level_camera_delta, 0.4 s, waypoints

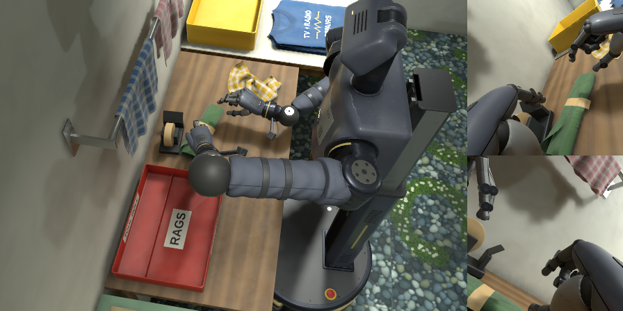R 12 1239 1004, -78 58 25, -55 -82 18, 26, tips 14 19 125, 16 77 127, 6 44 80, -10 40 66, -22 39 59. L -61 1220 835, -10 93 34, 25 36 -90, 96, tips 15 12 123, 23 -106 124, 6 -107 125, -10 -40 66, -21 -39 59. Base. Camera 2099, 3 84 54, 100 -3 0

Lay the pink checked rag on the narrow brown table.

R500500500500500500569t501469498i508529497m500559546r500500500l500500500 L500500500t500500500i501501500m500500500r500500500l500501499 B500500500
